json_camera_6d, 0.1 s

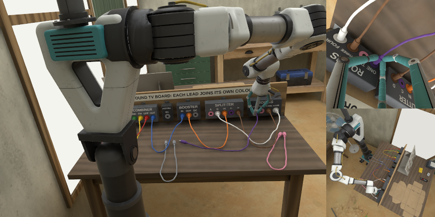R 466 20 1206, 10 71 70, -99 17 -3, 7, tips 0 -13 199, 7 7 198, -2 7 197. Base. Camera 616, -11 -91 -40
{"arm": {"position": [0.466, 0.020, 1.206], "rotation": [0.135, 0.688, -0.713, -0.986, 0.168, -0.025], "gripper": 0.007, "thumb": [0.000, -0.013, 0.199], "index": [0.007, 0.007, 0.198], "middle": [-0.002, 0.007, 0.197]}, "base": [0.000, 0.000, 0.000]}

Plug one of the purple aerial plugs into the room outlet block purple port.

{"arm": {"position": [0.465, 0.016, 1.212], "rotation": [0.121, 0.711, -0.693, -0.986, 0.164, -0.004], "gripper": 0.030, "thumb": [0.000, 0.014, 0.188], "index": [-0.021, -0.014, 0.182], "middle": [0.019, -0.013, 0.183]}, "base": [0.000, 0.000, 0.000]}
